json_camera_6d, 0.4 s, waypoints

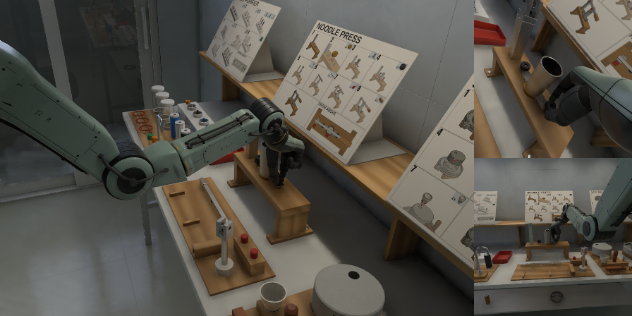R 122 50 1149, -2 87 49, 61 -38 70, 11, tips 18 35 149, 22 77 151, 8 53 84, -14 50 75. Camera 746, 2 -87 -49
{"arm": {"position": [0.122, 0.050, 1.149], "rotation": [-0.793, -0.311, 0.524, 0.609, -0.380, 0.696], "gripper": 0.011, "thumb": [0.018, 0.035, 0.149], "index": [0.022, 0.077, 0.151], "middle": [0.008, 0.053, 0.084], "ring": [-0.014, 0.050, 0.075]}}

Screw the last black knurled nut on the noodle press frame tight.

{"arm": {"position": [0.122, 0.049, 1.148], "rotation": [-0.792, -0.311, 0.525, 0.610, -0.379, 0.696], "gripper": 0.017, "thumb": [0.013, 0.031, 0.149], "index": [0.027, 0.079, 0.150], "middle": [0.008, 0.053, 0.084], "ring": [-0.014, 0.051, 0.073]}}
